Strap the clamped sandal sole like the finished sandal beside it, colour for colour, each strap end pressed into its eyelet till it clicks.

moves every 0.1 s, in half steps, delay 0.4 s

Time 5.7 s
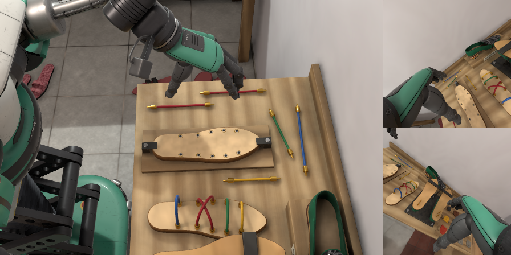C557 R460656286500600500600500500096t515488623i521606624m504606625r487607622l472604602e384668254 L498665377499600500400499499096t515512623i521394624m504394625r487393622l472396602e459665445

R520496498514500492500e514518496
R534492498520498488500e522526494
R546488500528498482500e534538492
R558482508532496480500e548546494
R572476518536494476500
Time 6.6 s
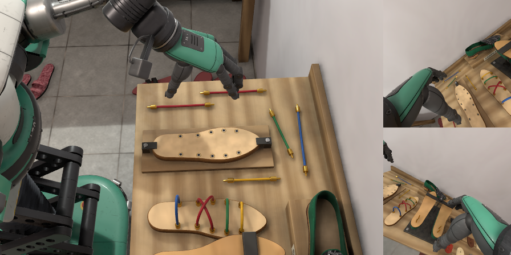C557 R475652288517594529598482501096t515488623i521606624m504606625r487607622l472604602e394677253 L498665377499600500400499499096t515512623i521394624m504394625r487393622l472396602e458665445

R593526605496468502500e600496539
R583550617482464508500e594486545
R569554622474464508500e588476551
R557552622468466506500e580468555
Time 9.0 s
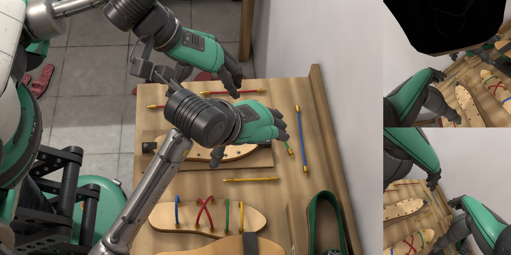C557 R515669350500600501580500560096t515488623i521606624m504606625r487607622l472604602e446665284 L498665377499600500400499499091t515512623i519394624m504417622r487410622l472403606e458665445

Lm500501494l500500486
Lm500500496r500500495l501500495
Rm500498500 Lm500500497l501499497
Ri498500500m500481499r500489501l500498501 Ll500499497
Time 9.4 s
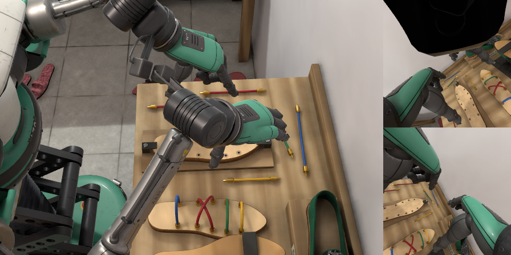C557 R515669349500600501580500560096t515488623i521606624m504606625r487607622l472604602e446665284 L498665377499600500400499499072t515512623i516395624m506456579r490460571l479462566e458665445

Ri496500500m500456485r500458494l502476507 Ll500499499
Ri495500500m502445462r502437467l506446496
Rm502459456r503450448l507439468
Ri498500500m502483469l505462455
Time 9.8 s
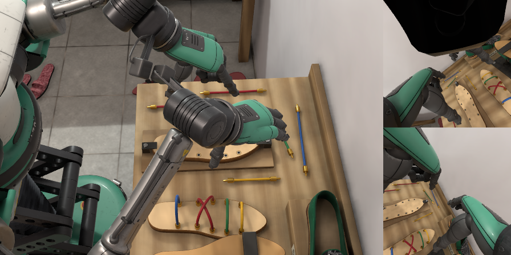C557 R515669349500600501580500560096t515488623i521606624m504601625r487604622l472604603e446665284 L498665377499600500400499499072t515512623i515394624m506456575r490460567l479461560e458665445

Rl501489465
Rm500499494l500500486
Ri500499500m500500496r500501495l500501494
R498502500t500506501i500494501 L500502504500502500500t500494502i500505502
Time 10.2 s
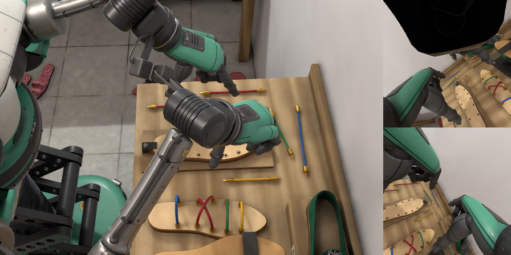C557 R515669349500600501580500560071t515488623i516604624m506544581r490540575l479538577e446665284 L498665377499600500400499499072t515512623i515394624m506456575r490460566l479461560e458665445

R498508500t500511501i500489501 L502504508500504500500t500489502i500511502e498502516
R500520500498500500500t500512501i500486498r500500499 L506510520500508500500t500489501i500511501e494498536
R500532500t500511499i500486492 L510516532500514500500t500489499i500512497e490500554
R500548500t500511493i500486484 L514526548500522500500t500492495i500510491e486504570
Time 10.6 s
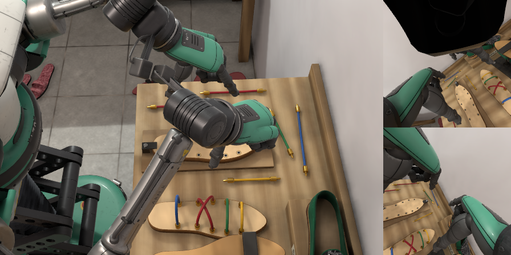C557 R515669349500600501580500560066t515491624i516601625m506544575r490541567l478539560e446665284 L498666377499600500400499500068t515509624i515397625m506456575r490460566l479461560e459665445

R500558500t500512485i501489485 L518530558500528500500t500491490i500512484e477510586
R500568500500498500500t500510484i501490491 L520536566500530500500t501488484i501511486e473516588
R500566500t501509489i501490498 L522536568500530500500t500490486i501510491
R500566500t501512495i501488500 L522538570500532500500t500488491i501510497
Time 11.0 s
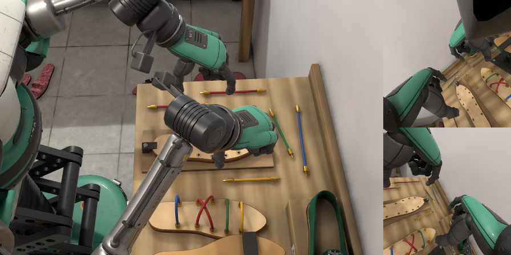C557 R515675349500600500580500560043t515505623i516582616m506544575r490540566l478539560e445667282 L500669383500600500400500509046t515496623i516413622m506456575r490460566l479461560e457665455

R500562500t501510498i501493500 L522536570500532498500t501490497i501510499
R500560500t501511500i501495500 L522538568500532498500t502489499
R498556500t501507500i500497500 L522540566500528500500t501492500i500505500
R500550498 L520542560500524500500t500494500i500504500
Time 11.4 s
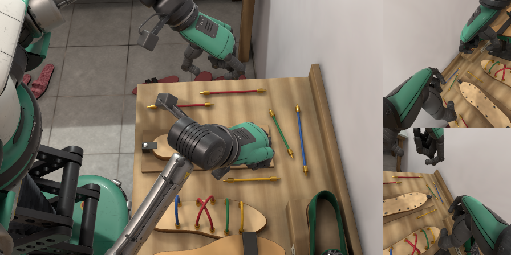C557 R515690349500600500579500561019t517521607i517567608m506544574r490540566l478539560e443674278 L505677398500600501405500533023t516480607i517429608m506456575r490460566l479461560e452671471

R500540500t500498498i501495498m500500499r500500499l500500499 L516544552500520500500t500498500i500501500
R500528500t500507496i502487494m500500497r500500497l501501498 L514548544500514500500t500498498i501508497m500500498r500499498l500500499
R500518500t500501500i500500501m500500501r499500500l501500500e496500496 L512552536t500502500i500501500m499500500r500499500
R500510498t501505499i501497499m501500500r500500499l500500499 L508554530500502500500t500500499i500502499m500500501
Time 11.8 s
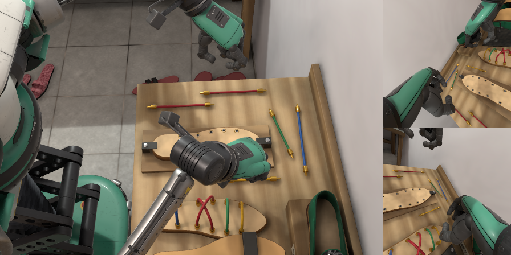C557 R515701349500600499579500561009t518530607i518564608m506544574r490540566l478539560e442679276 L509686411500600500413500550009t517470607i518436608m506456574r490460566l479461560e446679481

Rt500498502i499507503m500500502r500500502l500500501 L508554526t501490496i501508496m500500499r500500498l500500498
Rr500500501 L508548524t500499501i500499501m501500500r500501500l500500501
L506540520t500497500i500502500m500500499r500500499l501500500
L504530516t500504503i499494503m500500501r500500501l500500501
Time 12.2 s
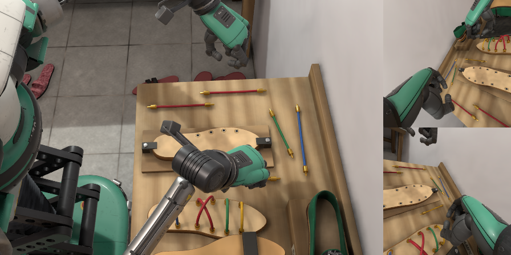C557 R515705349500600499579500561003t518533605i519559607m506543574r490540565l479539559e441680275 L511695417500600500416500554008t517471606i518438607m506457574r490459566l479461559e441685487

L502520508t500503501
L502510504
L500502502
hold
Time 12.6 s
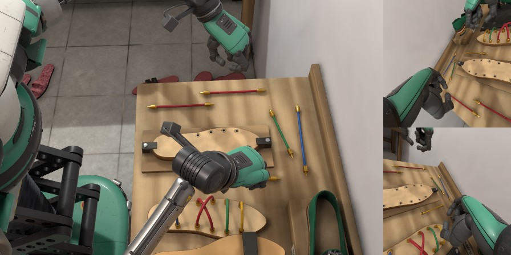C557 R515705349500600499579500561007t518531606i518563608m506543574r490540566l479539560e441680275 L512703421500600500416500554003t518466606i518440607m506457573r490460565l479461559e438689490

hold
hold
hold
hold
hold
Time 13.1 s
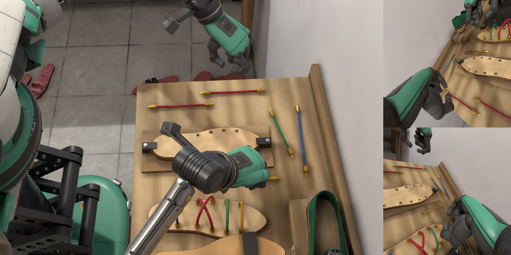C557 R515705349500600499579500561007t518531606i518563608m506543574r490540566l479539560e441680275 L512705422500600500416500554007t517469606i518437608m506457574r490460566l479461559e437689490

Re494478496
R498500502e490458494
Re486446494
Re488450498
R500498498e486444500
Re486446502 Le498498502
Re486446506
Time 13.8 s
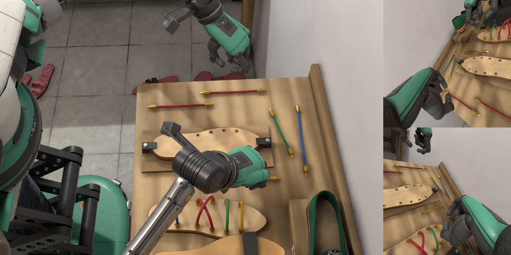C557 R515705349500600499579500561007t518531606i518563608m506543574r490540566l479539560e440673274 L512705422500600500416500554007t517469606i518437608m506457574r490460566l479461559e438690490

Re486450508
R500498500e486446512
Re486446516
R500498500500502500500e486448518 L500498500
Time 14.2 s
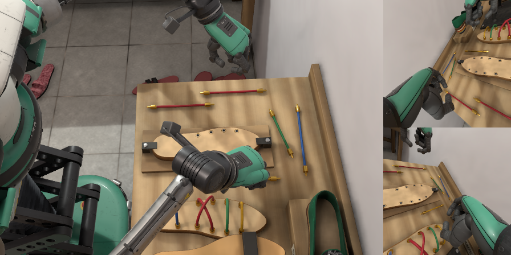C557 R515705349500600500579500561007t518531606i518563608m506543574r490540566l479539560e437662275 L512705422500600500416500554007t517469606i518437608m506457574r490460566l479461559e437689490

Re492468512
hold
hold
hold
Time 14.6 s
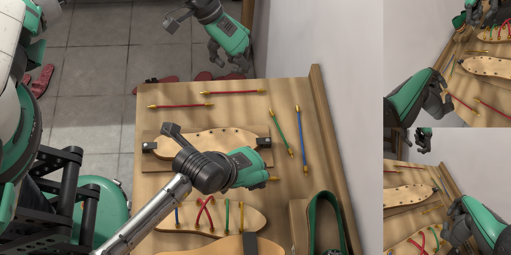C557 R515705349500600500579500561007t518531606i518563608m506543574r490540566l479539560e434652277 L512705422500600500416500554007t517469606i518437608m506457574r490460566l479461559e437689490

hold
L506500486500506500500t500501500i500499500
L512502470500514500500t500502500i500498500
L524506442502524502500t500502500
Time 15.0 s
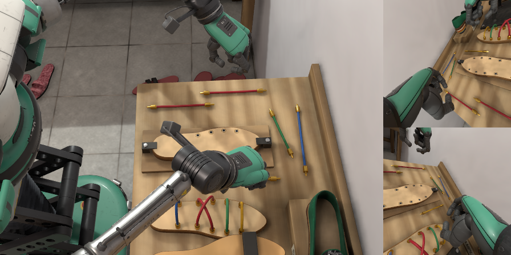C557 R515705349500600500580500560007t518531606i518563608m506543574r490540566l479539560e433650278 L512705422500600501416500554007t517469606i518437608m506457574r490460566l479461559e437689491

R500500498 L537510420502532502500
L543512402502538502500
L545514396502542500500
L545514394504544500500
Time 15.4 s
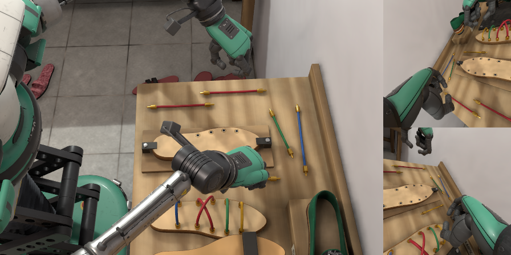C557 R515705349500600500580500560007t518531606i518563608m506543574r490540566l479539560e433650278 L514705418500600501419499559009t517470606i518436608m506457574r490460566l479461559e441689486

L545514394504544500500
L547512396504542500500
L545514400502540500500
L539522414502534500500
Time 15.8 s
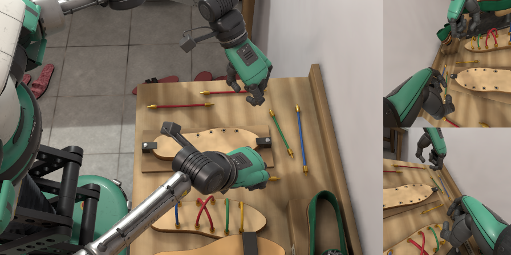C557 R515705349500600500580500560007t518531606i518563608m506543574r490540566l479539560e433650278 L523708399498600503438497579010t518471606i518435608m506457574r490460566l479461559e454689468

L530530430502526500500
L522538452502516498500
L514544468500510498500
L512548478500506498500
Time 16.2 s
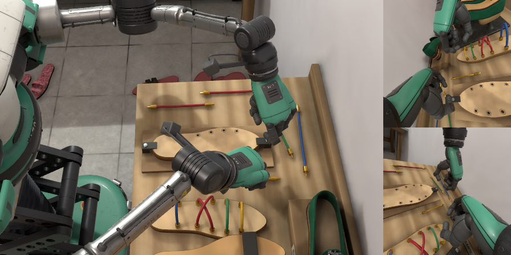C557 R515705349500600500580500560007t518531606i518563608m506543574r490540566l479539560e433650278 L532711379498600505464494593010t518471606i518435608m506457574r490460566l479461559e461685442

L510548478500506500500e494494452
L510544478500506500500e490486440
L508540482e479482414
L504528488500502498500e479482424
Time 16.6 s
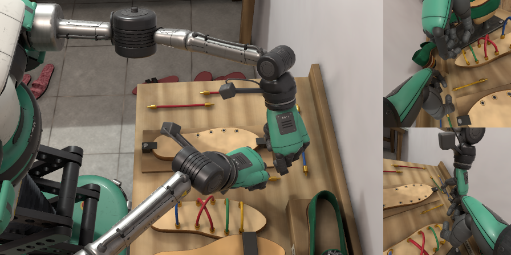C557 R515705349500600500580500560007t518531606i518563608m506543574r490540566l479539560e433650278 L536719370498600507474493596010t518471606i518435608m506457574r490460566l479461559e461684427

L494518494e488488456
L502500504502500498500e496498488
Le500500498
hold
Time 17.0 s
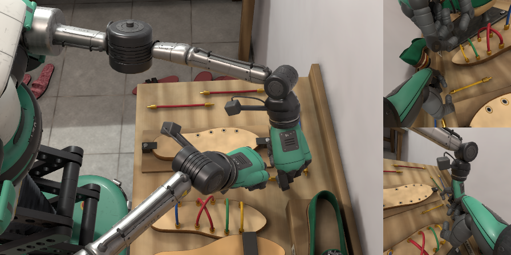C557 R515705349500600500580500560007t518531606i518563608m506543574r490540566l479539560e433650278 L537729365498600506478494597010t518471606i518435608m506457574r490460566l479461559e457680413

L500498498
hold
hold
hold
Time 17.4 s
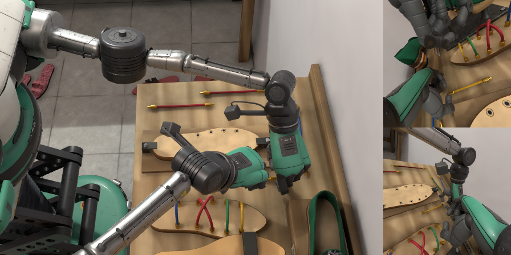C557 R515705349500600500580500560007t518531606i518563608m506543574r490540566l479539560e433651278 L537729366499600507478493597010t518471606i518435608m506457574r490460566l479461559e457680411

L500502500e502504508
L500508500e506510516
L498510498e508514520
L498512498500502500500e502510512
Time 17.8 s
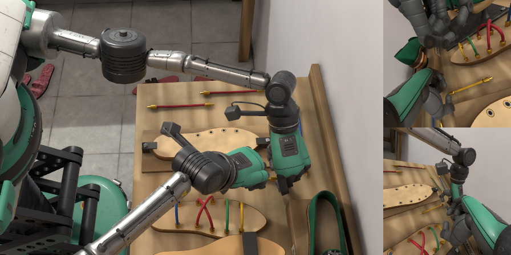C557 R515705349500600500580500560007t518531606i518563608m506543574r490540566l479539560e433651278 L537729365499600507478493597010t518471606i518435608m506457574r490460566l479461559e457680411

L500510498e498502498
L500512498e496500490
L498510496e498504498
L498512500e504512516
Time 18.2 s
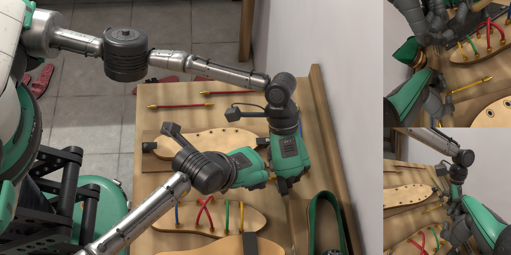C557 R515705349500600500580500560007t518531606i518563608m506543574r490540566l479539560e433650278 L537730365499600507478493597010t518471606i518435608m506457574r490460566l479461559e458682414

L498512502e506514520
L500510502498500500500e502510510
L500500500500500500500e500498498
Lt500501501
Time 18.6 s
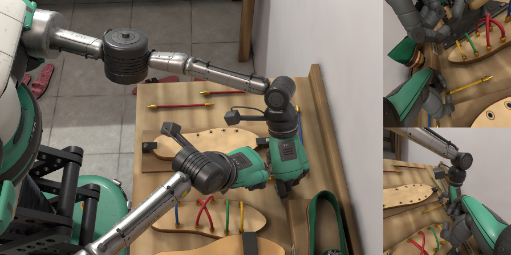C557 R515705349500600500580500560007t518531606i518563608m506543574r490540566l479539560e433651278 L537733365499600507479493597010t518471606i518435608m506457574r490460566l479461559e458683414

L502500500
hold
hold
hold
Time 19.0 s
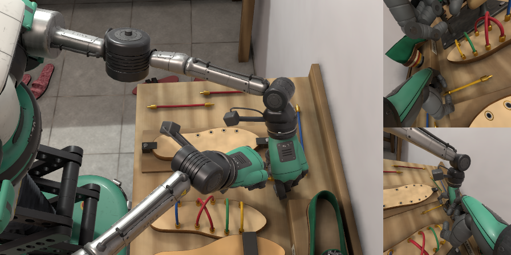C557 R515705349500600500580500560007t518531606i518563608m506543574r490540566l479539560e433651278 L537733365499600508479492597010t517471606i518435608m506457574r490460566l479461559e458683415

L500500502t500497500i500503500e506508520
L496502502t500495500i500505500e510512534
Li500505500e508510530
Li500505500
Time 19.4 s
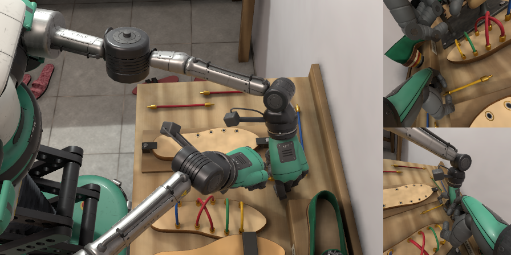C557 R515705349500600500580500560007t518531606i518563608m506543574r490540566l479539560e433651278 L537733365499600508479492597011t518471606i518435608m506457574r490460566l479461559e458683415

Lt500498500i501505500
Lt500498500i501505500
Lt500502500i501505500
Lt500501500i500501500
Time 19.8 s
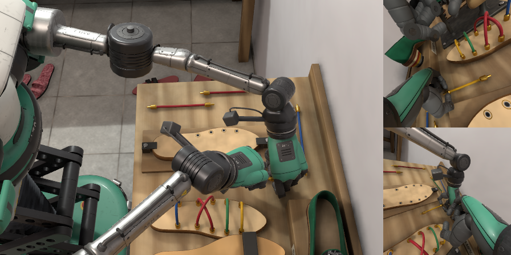C557 R515705349500600500580500560007t518531606i518563608m506543574r490540566l479539560e433651278 L536733365499600508479492597003t517467606i518441608m506457574r490460566l479461559e459685419

Lt500498499i500502498m500500499r500500499l500500499
Lt500496498i500503497m500500497r500500497l501500497
Lt501496498
Lt501496498i501504498m500500497r500500497l501499497
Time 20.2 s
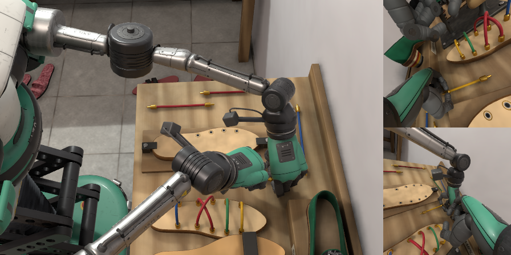C557 R515705349500600500580500560007t518531606i518563608m506543574r490540566l479539560e433651278 L536733365499600507479493597002t517467606i519444608m506457574r490460566l479461559e459685419

Lm500500497r500500497l500500498
Lt500497499m500500497l500500498
Lm500500497r500500497l500500498
hold
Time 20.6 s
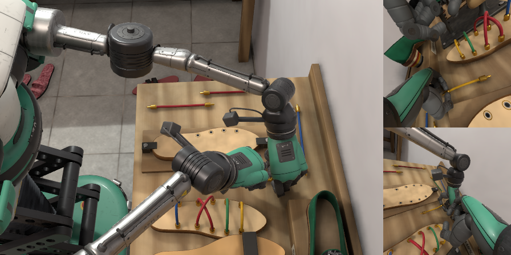C557 R515705349500600500580500560007t518531606i518563608m506543574r490540566l479539560e433651278 L537734365499600507479493597000t518466606i519444608m506457571r491460562l479461556e459685420

Lm500500497r499499498l500499498
L500498500
L498492500
L498482500498496502500m500499499r500498499l500499499
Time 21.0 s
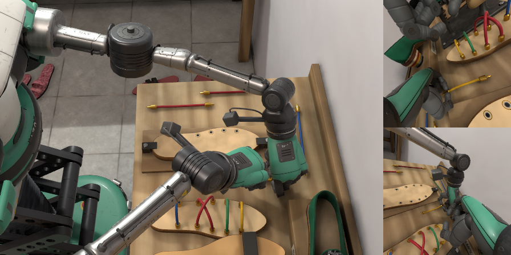C557 R515705349500600500580500560007t518531606i518563608m506543574r490540566l479539560e433651278 L537733365499600507479493597000t518466606i519444608m507457567r491460559l479460554e459685420

L494470500498488504500
L490458500496480510500
L486444500494470514500
L484438500490462516500e508480556
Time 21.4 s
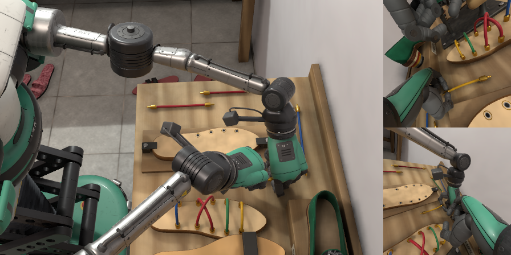C557 R515705349500600500580500560007t518531606i518563608m506543574r490540566l479539560e433651278 L536732365498600507478493597000t518466606i519444608m507456565r490459558l478459552e459685420

L480438502490458518500
L478446510490456520500
L476454518490454522500
L474464528490454522500
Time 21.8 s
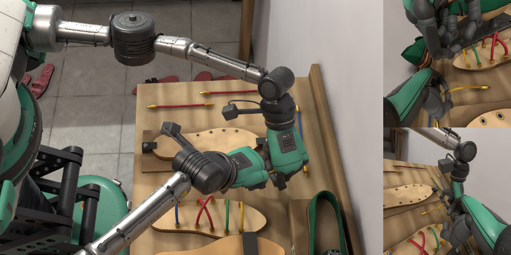C557 R515705349500600500580500560007t518531606i518563608m506543574r490540566l479539560e433651278 L533721365488599501457494590001t518466606i519444608m507456564r490457557l478459552e461682430

L472474536490454520500
L472480542490454520500
L472484544490454522500e483494576
R500500504500502500500 L472484544490456522500e480490572
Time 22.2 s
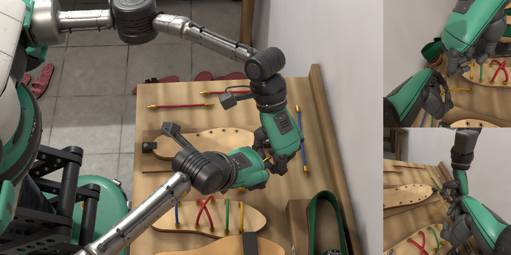C557 R515705349500600500580500560007t518531606i518563608m506543574r490540566l479539560e433651278 L528712368476596488432492573001t518466606i519444608m507456564r490457557l478459552e461680443

R500500508498506498500 L472484544490456522500
R500500518496512494500 L470482544490454520500
R500502532492520492500e510480524 L470482546490454520500
R502504544490528490500e520476538 L472484546490458520500
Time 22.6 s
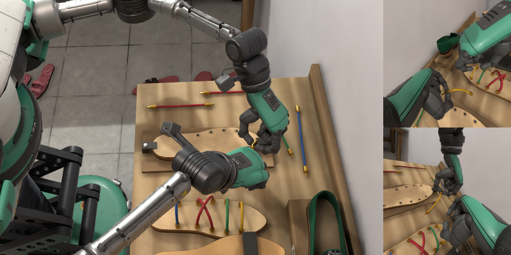C557 R515705349500600500580500560007t518531606i518563608m506543574r490540566l479539560e433651278 L523709375470592475415487552001t518466606i519444608m507456564r490457557l478459552e458679459

R504504554488534486500e528476550 L476488548492462520500
R506504558488536484500e532474562 L480494548494468516500
R506506560488536486500 L484498546496478510500
R506504556490534486500 L490500538498488506500
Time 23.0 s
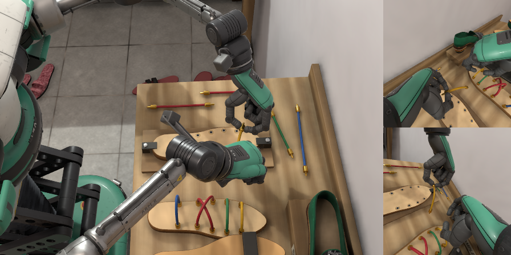C557 R515706356505600494588498547007t518531606i518563608m506543574r490540566l479539560e435647283 L516705385469585457405476522001t518466606i519444608m507456564r490457557l478459552e452678471

R504504550490532486500 L494502526
R502502540492526490500 L498502514
R502502526494518494500
R502502514498510496500 L500498502
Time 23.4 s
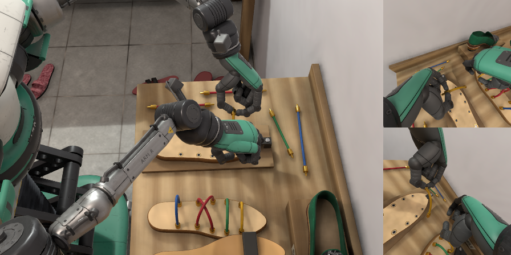C557 R517707367512598484596492525007t518531606i518563608m506543574r490540566l479539560e442642297 L513705393470581450405471509001t518466606i519444608m507456564r490457557l478459552e447677479

hold
hold
R498498500
hold
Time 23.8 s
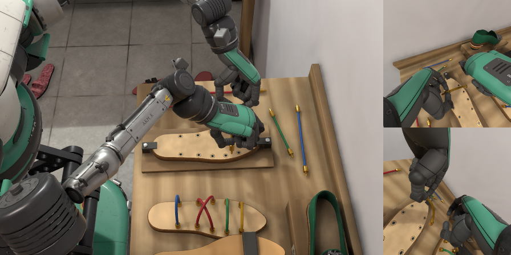C557 R517707372514597479598489515007t518531606i518563608m506543574r490540566l479539560e444639307 L513705394470581450405470509001t518466606i519444608m507456564r490457557l478459552e446678481

hold
hold
hold
R496504500498504500500
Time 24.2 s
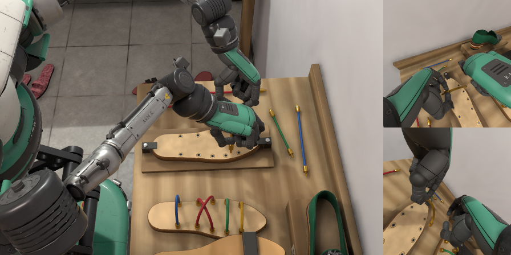C557 R517707372514597479598489514007t518531606i518563608m506543574r490540566l479539560e444639307 L513705394470581451405470509001t518466606i519444608m507456564r490457557l478459552e446678481

R492508500498510500500
R486516502498520498500e502492526
R482520502498524498500e502492532
R482518502498522498500
R488514500498516498500
R494506500
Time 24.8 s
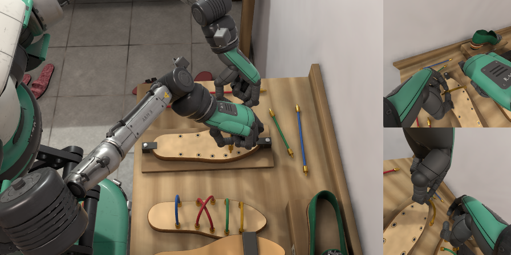C557 R516708372513597478599489510007t518531606i518563608m506543574r490540566l479539560e445639310 L513705394470582451405470509001t518466606i519444608m507456564r490457557l478459552e446678481

R498502500500504500500
hold
hold
hold
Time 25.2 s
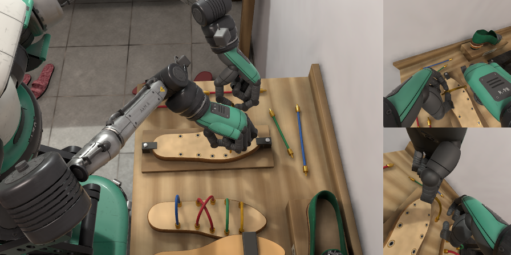C557 R513712373511596475599487497007t518531606i518563608m506543574r490540566l479539560e445638314 L513705394470581451405470509001t518466606i519444608m507456564r490457557l478459552e446678481

hold
hold
R498502502
R500508506
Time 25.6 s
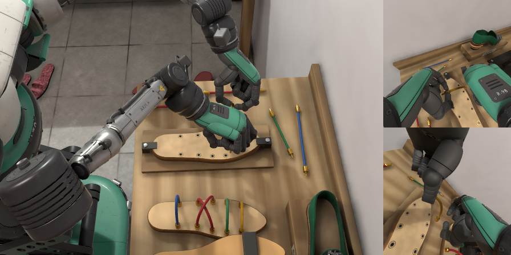C557 R513712373511596475599488496007t518531606i518563608m506543574r490540566l479539560e445638314 L513705394470581451405470509001t518466606i519444608m507456564r490457557l478459552e446678481

R502514512
R502516514
R502514512
R500510508e510512504
R500506504
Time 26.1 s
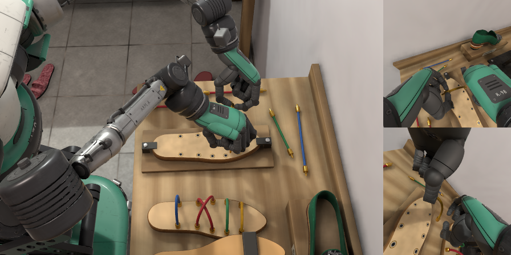C557 R513713373511596475599488496007t518531606i518563608m506543574r490540566l479539560e446639315 L513705394470582451405470509001t518466606i519444608m507456564r490457557l478459552e446678481

hold
hold
hold
Rt500503500i500497500
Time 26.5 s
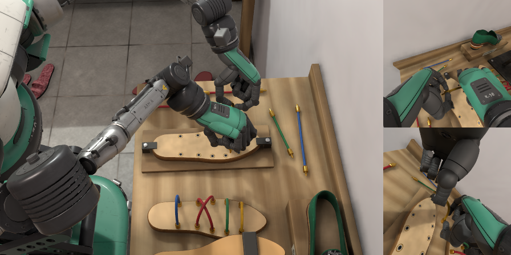C557 R513716376511596475599488496007t518531606i518563608m506543574r490540566l479539560e448641317 L513705394470581451405470509001t518466606i519444608m507456564r490457557l478459552e446678481

Rt500505500i500495500
Ri500495500
Ri501495500
Ri501495500
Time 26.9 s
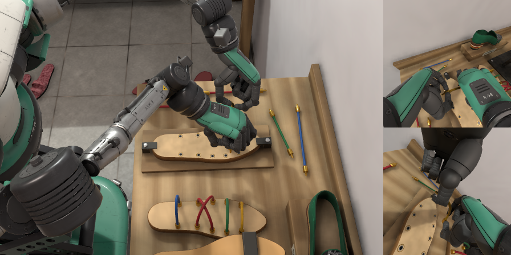C557 R514716376511596475599488496007t518531606i518563608m506543574r490540566l479539560e448641317 L513705394470581451405470509001t518466606i519444608m507456564r490457557l478459552e446678481

Rt500501500i501495500
Rt500502500i500495499
Rt500503500i500495499
Rt500500499i500498499
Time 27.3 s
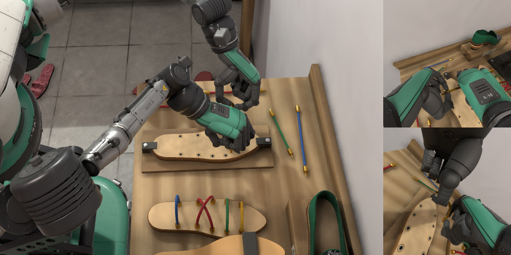C557 R514716376511596475599488496000t518536606i519556608m506543574r490540566l479539560e448641317 L513705394470581451405470509001t518466606i519444608m507456564r490457557l478459552e446678481

Rt500503498i501495497m500500499r500500499l500500499
Rt500505497i501494496m500500497r500500497l500500497
Ri501494496
Rt500504498i501495497m500500497r500500497l501500497
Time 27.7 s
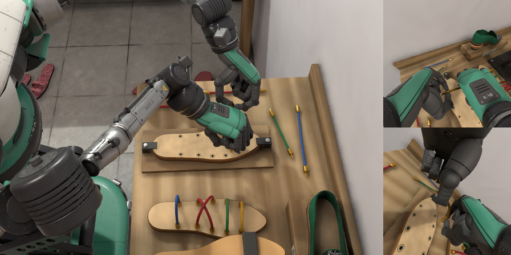C557 R514716376511596475599488496000t518537607i519553609m506543574r490540566l479539560e448641317 L513705394470581451405470509001t518466606i519444608m507456564r490457557l478459552e446678481

Rm500500497r500500497l501501498
Rm500500497
Rr500501498l500501499
Lt499498499i500502499
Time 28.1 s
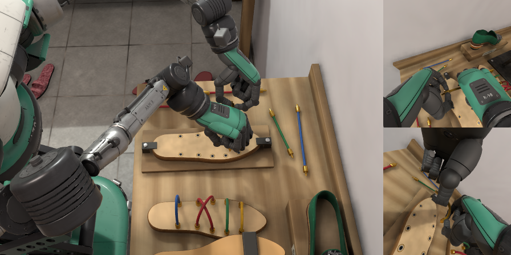C557 R514716376511596475599488496000t518537606i519553608m506543572r490540563l478539557e448641317 L513705394470581451405470509001t518466606i519444608m507456564r490457557l478459552e446678481

Lt501500500i500501500
Lt500501500i500499500
Lt500502500i500498500
Lt500503500i500497500
Lt500504500i499493500m500501503r500500502l500501502
